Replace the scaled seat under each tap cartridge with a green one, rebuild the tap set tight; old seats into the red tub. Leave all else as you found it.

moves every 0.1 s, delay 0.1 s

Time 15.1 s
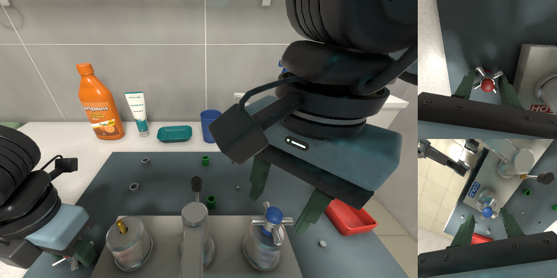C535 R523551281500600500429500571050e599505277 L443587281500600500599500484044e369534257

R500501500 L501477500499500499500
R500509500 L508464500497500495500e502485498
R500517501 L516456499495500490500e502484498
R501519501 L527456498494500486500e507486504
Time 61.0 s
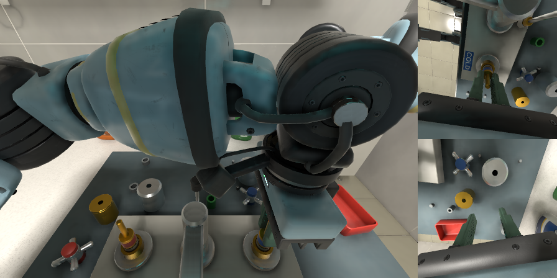C535 R545566327500600500465500594044e606523281 L523566281500600500499500600007e447522292

hold
L500499500
L500490500
R499499499500501501500 L499480500500500499500
R492496492499503506500e504498497 L494470499500500493500
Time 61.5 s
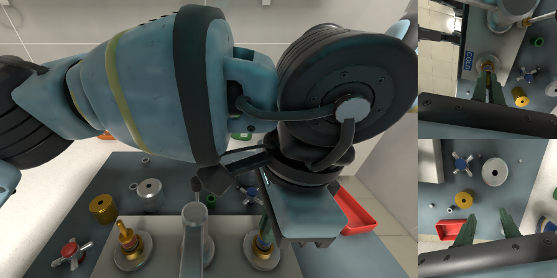C535 R545566327500600500466500594044e606523281 L523564281500600500499500600007e446520291

R482491484498505512500e509499494 L488464500500500486500
R472485475498506514500e508498494 L478465499500500483500
R465482468497506514500 L471469499500500483500
R462479465497506514500 L466473499500500483500
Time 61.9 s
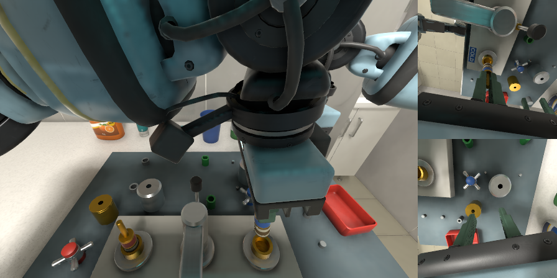C535 R536561318483598498473497596044e609522279 L516549281521598500498500600007e428520291

R462478465498506515500 L464477499500500484500
R463478465498506515500 L463480498500500484500
R463478465497506515500 L462482498500500484500e444518484
R462478465497506515500 L461485499500501483500
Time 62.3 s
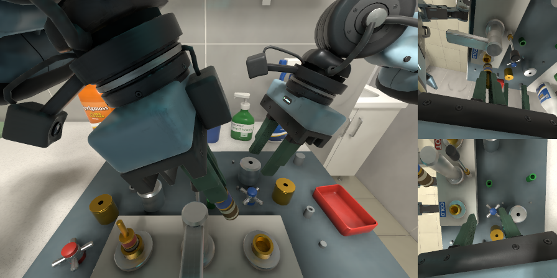C535 R520552303461592497483496598044e610521278 L500539280545589501498500600007e403527285

R462478465497506515500e497491498 L463488499500501483500
R462478466497506515500e497490498 L472494499500500484500
R464478467497506515500e494491500 L482499499500500485500
R471482473497506515500e499495499 L491501500500500491500
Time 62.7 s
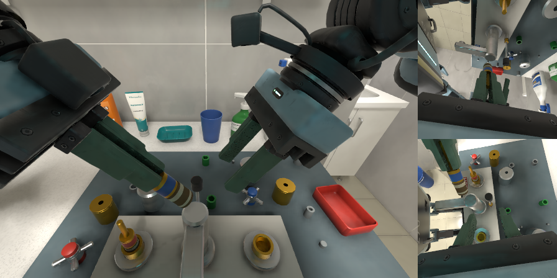C535 R503542287442581498493498600044e608517277 L486534280567575501499500600007e384539276

R479487482498505514500e503498497
R490493491499503509500
hold
hold
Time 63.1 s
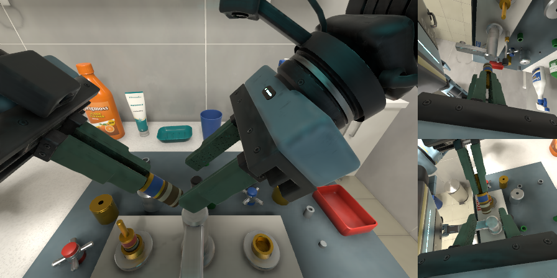C535 R495538280429571500500500600044e609516276 L485535280570571501499500600007e383540274

hold
R500500500
R500501500
R495504499
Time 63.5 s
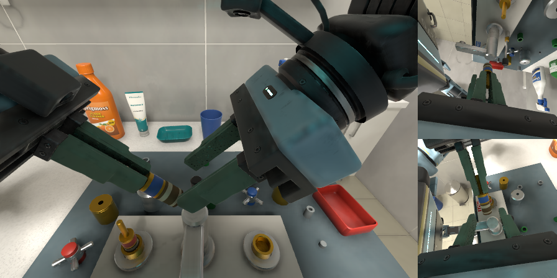C535 R495538280429571500500500600044e609516276 L485535280570571501499500600007e383540274

R491508499 L500500500500500499500
R489510499
R489511500
R491509500
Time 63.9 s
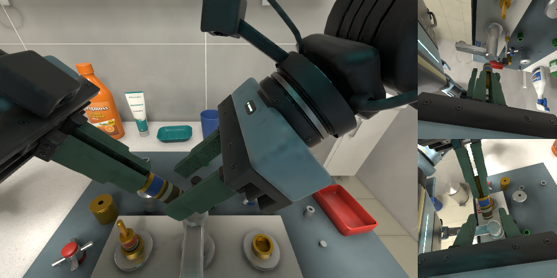C535 R491542280429571500500500600044e606516279 L485535280571571501499500600007e383541274

R494506500
R497503500
hold
hold
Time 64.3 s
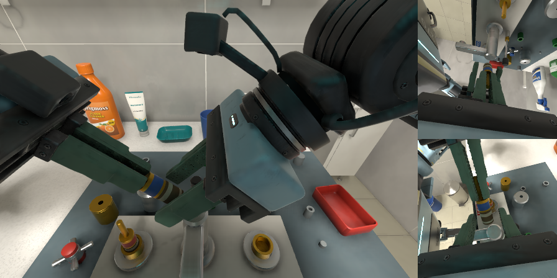C535 R489543280429571500500500600044e604516280 L485535280571571501499500600007e383541274

R500500499500500500466
hold
hold
hold
hold
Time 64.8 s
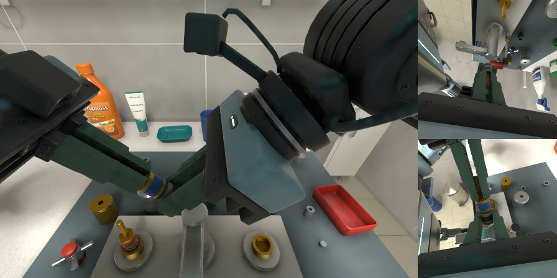C535 R489544280429571500500500600020e604516280 L485535280571571501499500600007e383541274

hold
L500499500
R501501500 L498498500
R502502501 L496495500
R503504501 L493493500
R505506501 L491490500
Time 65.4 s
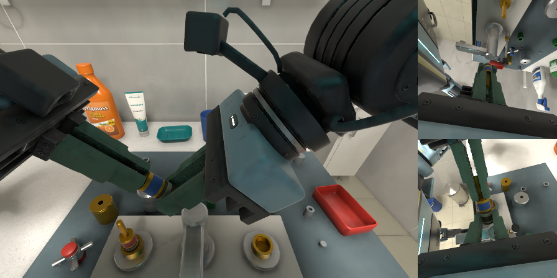C535 R489543280428570500499499600020e604517280 L484534280571570501499500600007e382541274

R507508500 L488487499
R509507501 L488488501500500501500
R515503504500500494500 L496499508500500506500
R524503508500500489500 L503509517500500511500
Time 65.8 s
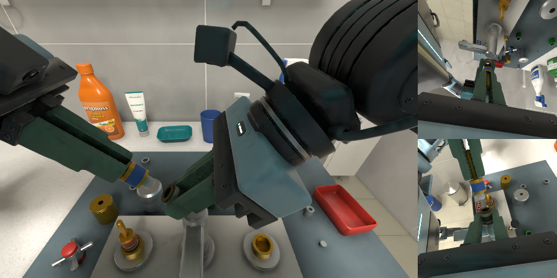C535 R492546280430572500500500600020e607518279 L480530281570572501499500600007e382538274

R537506512500500487500 L509517528500500513500
R548511516500500487500e523504485 L512523535500500512500
R552514517499500487500e524505483 L513525539500500512500
R552515517500500487500 L513525540500499513500
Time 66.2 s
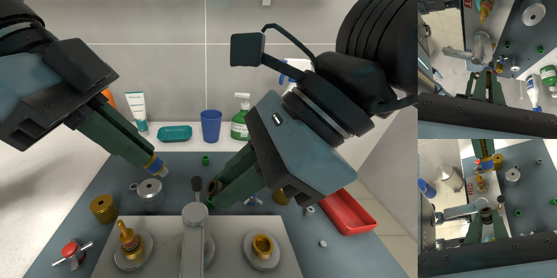C535 R510549286445583500500500600020e615519273 L484538293555583500499500600007e393537281

R552515517500500487500 L513524540500499513500
R552516517500500486500 L513524540500500513500
R552517517500500486500e517506485 L513525541500500512500
R552517518500500487500 L513525541501500512500
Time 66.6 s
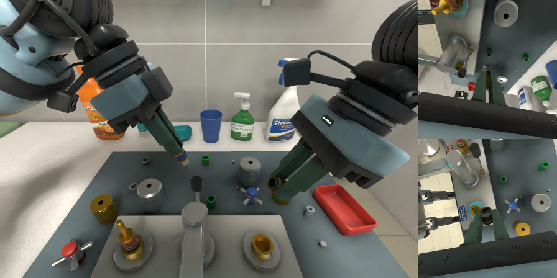C535 R532556293462593500499500600020e624523266 L490550311537593499499501600007e406536289

R552516518500501487500 L513524540501500513500
R552516517500501486500 L513524540501500513500
R551516517500500486500e510505489 L513523540501500512500
R549516516500500487500e509503489 L512522538500499512500
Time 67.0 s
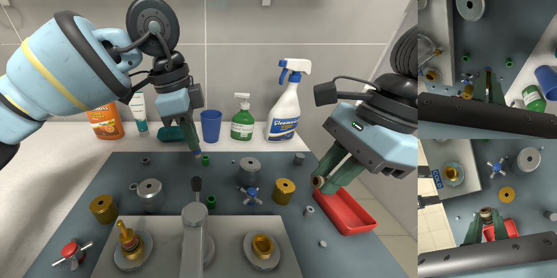C535 R555563301481598499500501600020e629527261 L495561329519598500499501600007e424534294

R541512513501500487500e505503494 L509518531500499513500
R530509509501500487500 L506513522501500512500
R515505505500500492500 L503507511501500507500
hold
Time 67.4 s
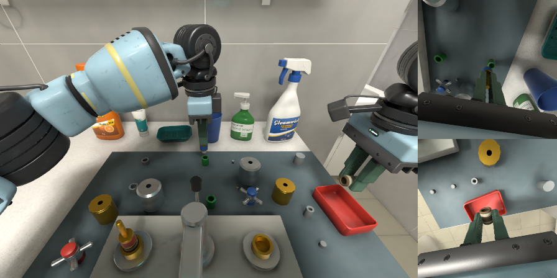C535 R571568306499600500500500600020e631527260 L498568340501600499498501600007e438532294

R499500500
hold
R500501500 L500500501
R499509501 L501504502
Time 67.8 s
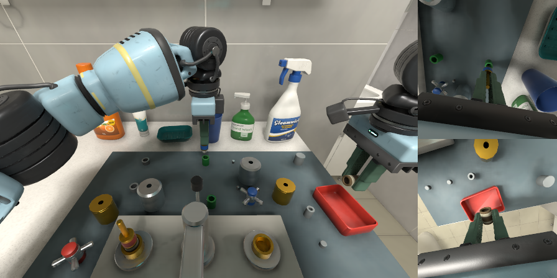C535 R572568307500600500500500600020e631527260 L498568340500600500498500600007e439532294

R498519502 L501508502
R498527502 L501511502
R499530502 L501511501
R500528501 L501510501
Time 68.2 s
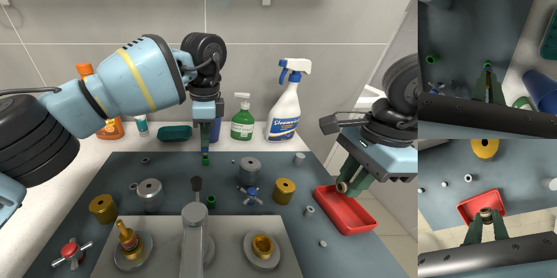C535 R571577307500600500499500600020e631532261 L499571341500600500498500600007e439534295

R500523500 L500509501
R500517500e501502499 L500510500
R500511500 L500512499
R499505500 L500516500
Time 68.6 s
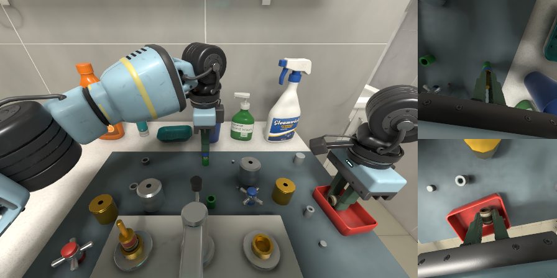C535 R571586307500600500500500600020e632534261 L499575342500600500498500600007e438536295

R500502501500500500510 L500518500
R500502501500500500507 L500516501
R500502501
hold
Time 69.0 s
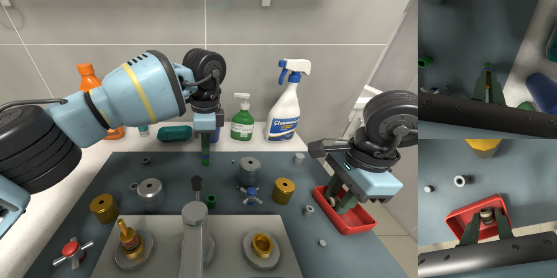C535 R571587308500600500500500600027e632534261 L499577342501600501498499600007e438537296

L499513501
L499505501
L500497500
L502491494
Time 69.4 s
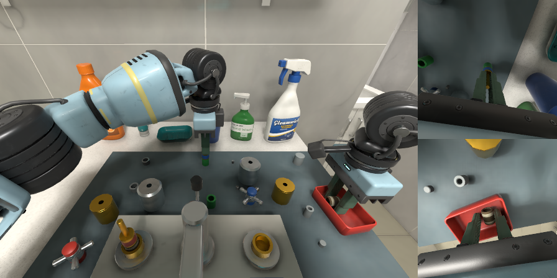C535 R571587307500600500500500600027e632534261 L499577342500600500498500600007e438537295

R500497500 L506486485
R501488500e500499500 L511485471e494485498
R503478502e499493500 L516486459e494480496
R507467506e498488499 L518486454
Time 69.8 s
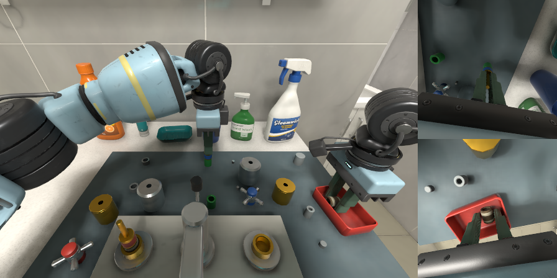C535 R571584308500600500499500600027e632533260 L503571332500600500498500600007e436531294

R509459509e496485500 L518487452e499484497
R509463509e496486501 L519487452e503479495
R507474506 L519488452e506481495
R504487503 L519488452
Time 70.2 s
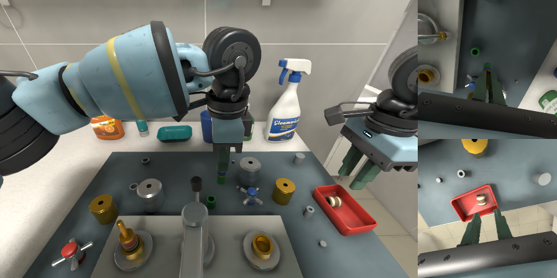C535 R575568311500600500500500600027e630528260 L511566312500600500498500600007e437524293

L519488452
L519488453500501500500
L518489456
R500500500 L514491463
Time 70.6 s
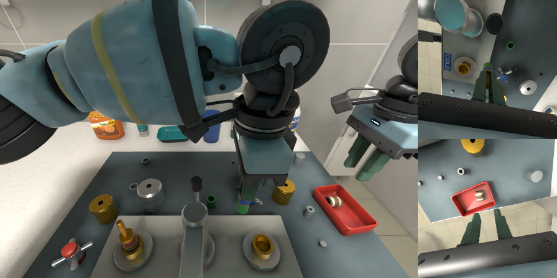C535 R576566312500600500500500600027e630527260 L519560291500600501499499600007e443518291

L510493474
L506496487
L502499496
hold
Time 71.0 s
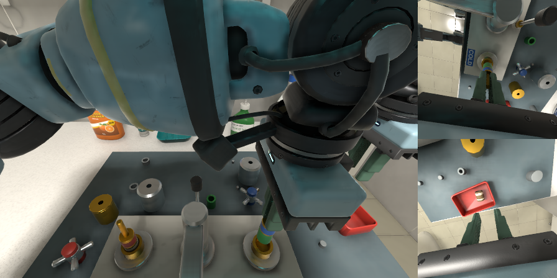C535 R576566312500600500500500600027e630527260 L523558281500600500499500600007e447516290

hold
hold
hold
L501507501
L502513502
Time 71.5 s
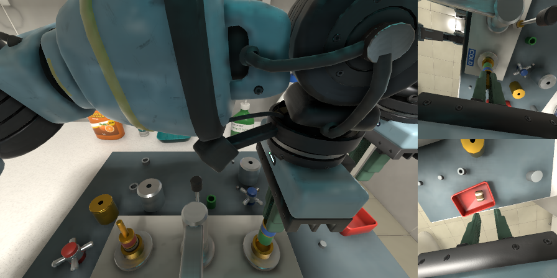C535 R576566312500600500500500600027e630527260 L523559281500600500499500600007e447517290

L502516501
L500516500
L500513500
L500508500
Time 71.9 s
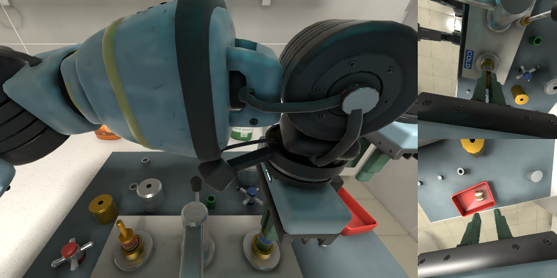C535 R576566312500600500500500600027e630527260 L524566281500600500499500600007e447521291

L500504500
hold
hold
L500501500500500501515
hold
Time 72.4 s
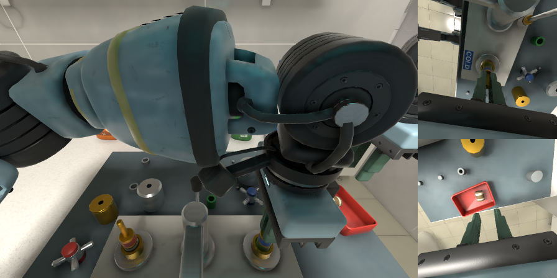C535 R576566312500600500500500600027e630527260 L524567281500600500499500600007e447521291

L500501500500500500500
hold
hold
hold
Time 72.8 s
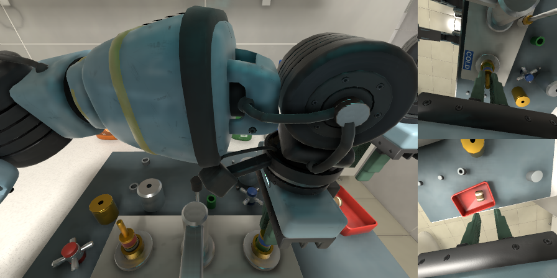C535 R576566312500600500500500600027e630527260 L524567281500600500499500600022e447521291

hold
hold
L499495500
L499485500
R495498498500500503517 L494473500
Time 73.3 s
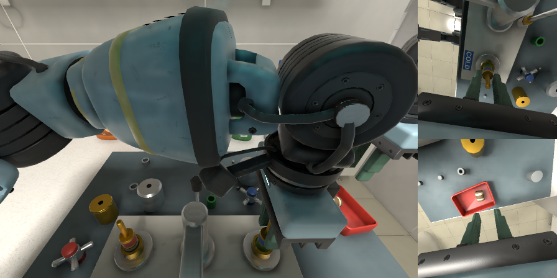C535 R576566312500600500500500600027e630527260 L524565281500600500499500600022e447520291

R486495494500500508500 L485465500
R474491489500500512500 L472467500
R464486484500500513500 L460476499e464488496
R458483481500500513500 L453485499500500500493e455489494
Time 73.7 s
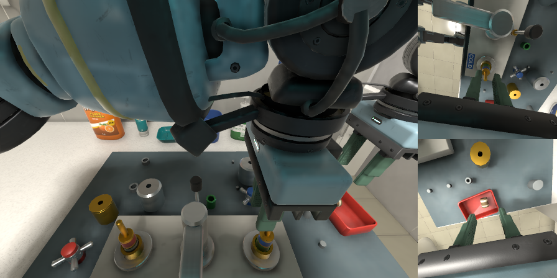C535 R567563308487599500500500600044e630527260 L515552281500600500499500600022e436514289

R455481480500500513500 L450492499e452495493
R455482480500500513500 L450498499e452503493
R456482480500500513500 L450503499e452507491
R456481479500499513500 L451507499e450501484
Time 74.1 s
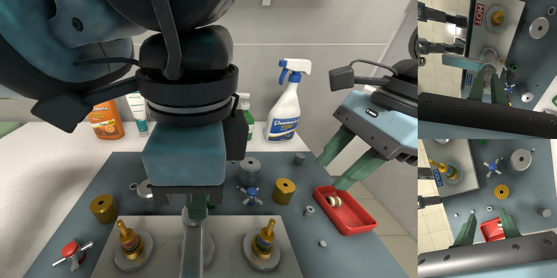C535 R548555299468595500500500600044e628525262 L493549281501600500499500600015e414514285

R456481479500499513500 L452510499500500501500e451503481
R456481480500500513500 L459512499e460510485
R456481480499500514500 L471513500e471513490
R457481480500500514500 L484510500
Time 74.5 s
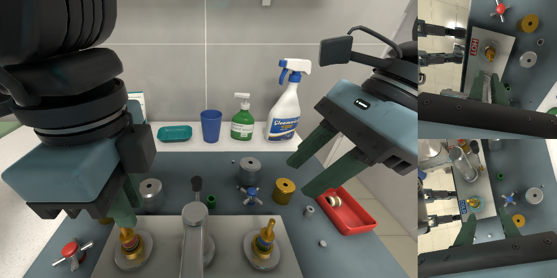C535 R529547290451587500500500600044e624521266 L474553281500600500499500600015e397517278

R458482480500500513500e488491509 L494505500
R463483483500500513500e490492507
R471487487500500513500e495498504 L500500500
R482492492500500511500e499503502
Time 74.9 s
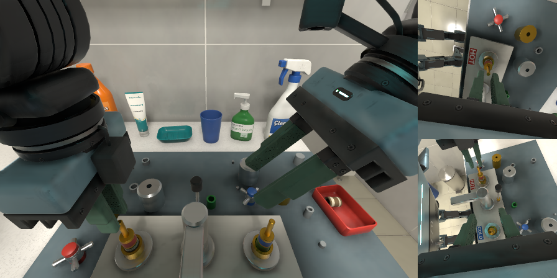C535 R511539282435576500500500600044e620519269 L471555281500600500499500600015e395518278

R493496497e502503500
hold
hold
hold
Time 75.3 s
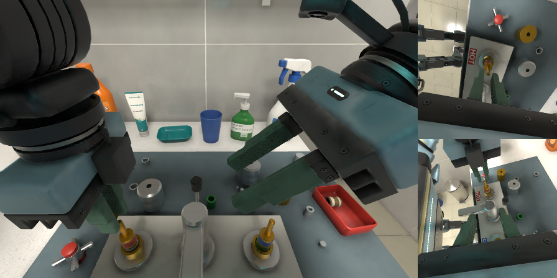C535 R508538280429571500500500600044e620519269 L471555280500600500499500600015e395518278

hold
hold
R500500501
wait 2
R500501500
hold
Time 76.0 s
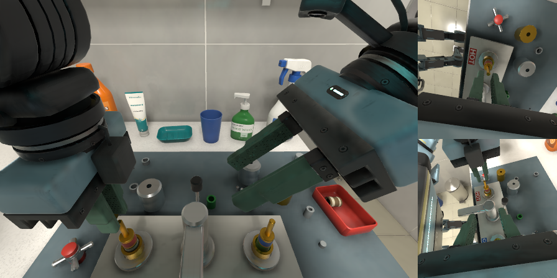C535 R508538281429571500500500600044e620519269 L471555280500600500499500600015e395518278

L500502500
L500510502
L501519503
L501522502
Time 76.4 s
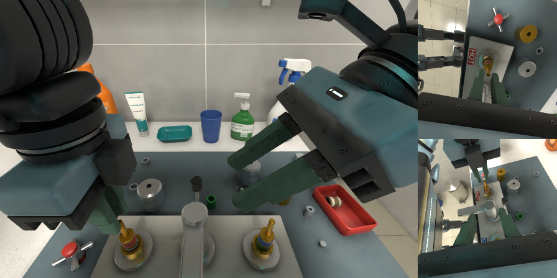C535 R508538281429571500500500600044e620519269 L471558281500600500499500600015e395521279

L501520501
L500515500
L500509500
L500505500
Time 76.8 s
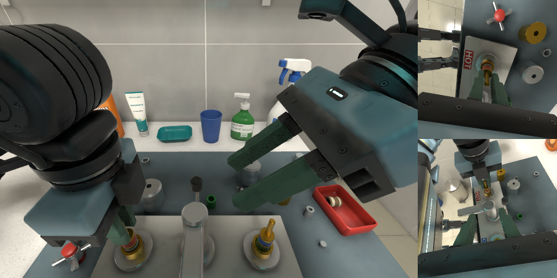C535 R508538281429571500500500600044e620519269 L471566281500600500499500600015e394524280

hold
hold
L500501500500500500485
hold
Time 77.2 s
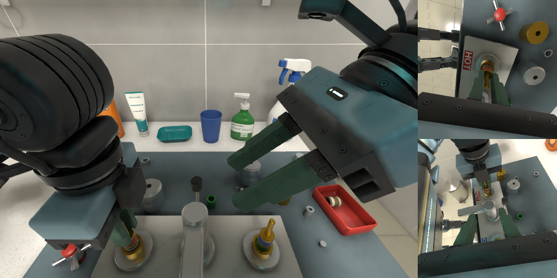C535 R508538281429571500500500600044e620519269 L471567281500600500499500600009e394524280

hold
hold
L500499500
L500491500
L500481500500500499500
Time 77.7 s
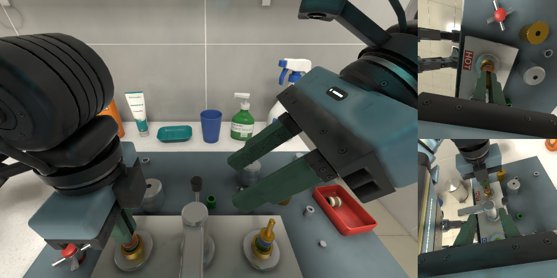C535 R508538281429571500500500600044e620519269 L471565281500600500499500600007e394524279

L503474500500500493500
L506471500500500486500e487496489
L510469499500500483500e484497488
L514469499500500483500
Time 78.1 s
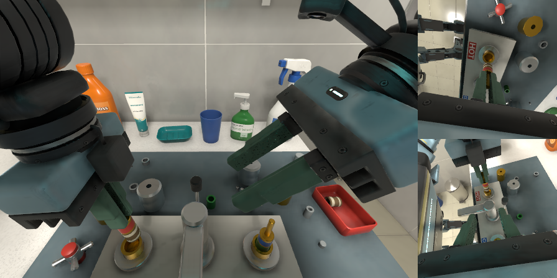C535 R508538281429571500500500600044e620519269 L474553281517598500499500600007e390521276

L519471499500500483500
L523473498500500483500
L526477498500500483500
L529480498500500483500
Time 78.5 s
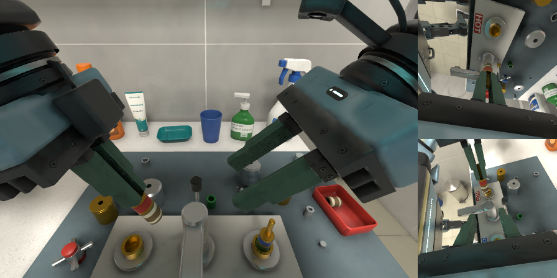C535 R508538281429571500500500600044e620519269 L484541281542591501499500600007e389522275

L530485498500500483500
L528489498500500482500
L522492498500500482500e495512500
L515494499500500484500e492513498
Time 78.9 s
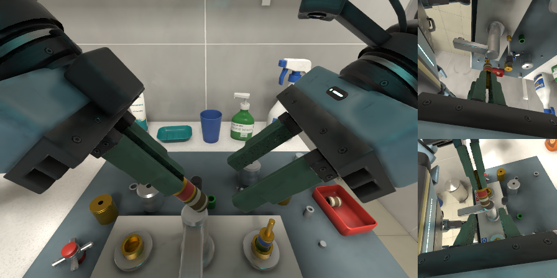C535 R508538281429571500500500600044e620519269 L495535280564577501499500600007e389526277

L508497499501500490500e495508498
hold
L500500500
hold
hold
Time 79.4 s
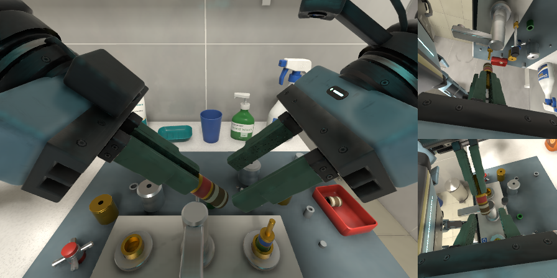C535 R508538281429571500500500600044e620519269 L497534280571571501498500600007e388528276

hold
hold
L500501501
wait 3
R495504498
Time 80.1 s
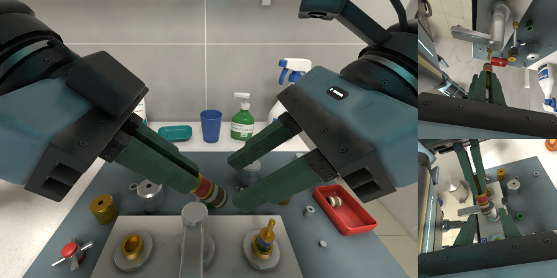C535 R508538281429571500500500600044e620519269 L497535280571571501499500600007e388528276

R491508497
R489510498
R489510499
R491509499
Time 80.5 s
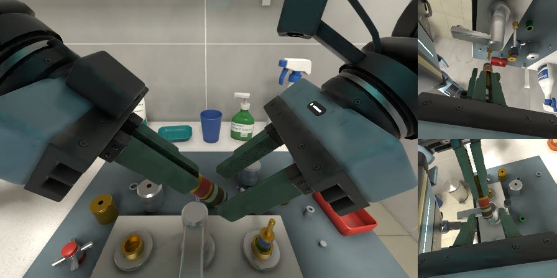C535 R504542280429571500500500600044e617519271 L497535280571571501498500600007e388528276

R493506500
R497503500
hold
R500500500
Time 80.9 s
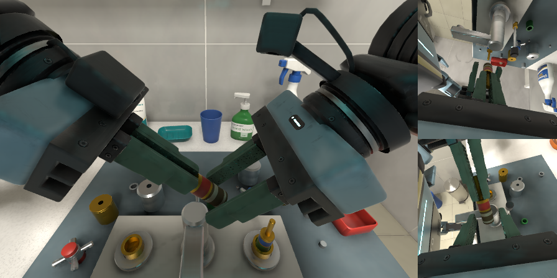C535 R502543279429571500500500600044e616519272 L497535280571571501499500600007e388528276

R500500500500500500466
hold
hold
hold
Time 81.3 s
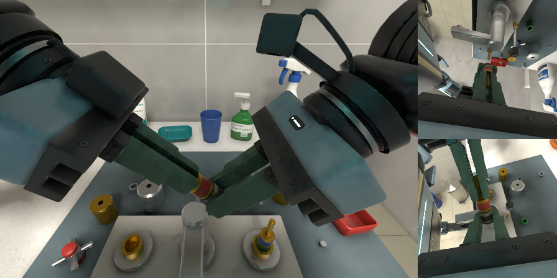C535 R502544280429571500500500600020e616519272 L497535280571571501499500600007e388528276

hold
R501500500 L498498500
R502501500 L496495500
R503503501 L493493500
R505506501 L490490500
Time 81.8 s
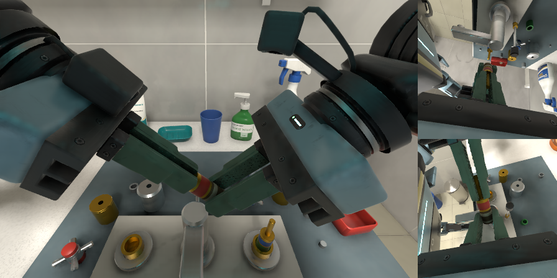C535 R502543280428570500500500600020e616519272 L497534280571571501499500600007e387528276

R507508500 L488487499
R508507500499501498500 L489487500499499500500
R508505502497507497500 L495492503497494503500
R512506504495513494500 L500497507495488507500
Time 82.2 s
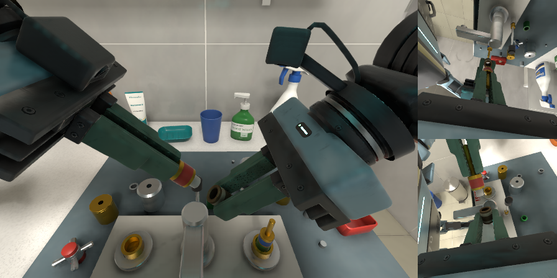C535 R504546280430571501502501600020e618520271 L493530280570571502497501600007e386527274

R519507506494515492500e507487487 L504501511494485508500
R525508507493516492500 L506505514494485508500
R529510508493516492500 L507509517494486508500
R532511509493516492500 L508512520494486507500
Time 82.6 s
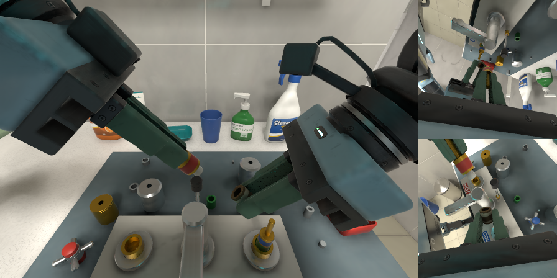C535 R515550283441580509529510595020e622517265 L495532286558581509472509596007e392519276

R533511509493516492500e513508489 L508514521494485507500
R533511509494516492500e512510491 L508516520494485508500
R533511509494516492500 L508517519495485508500
R533511509493516492500 L508518518495485508500
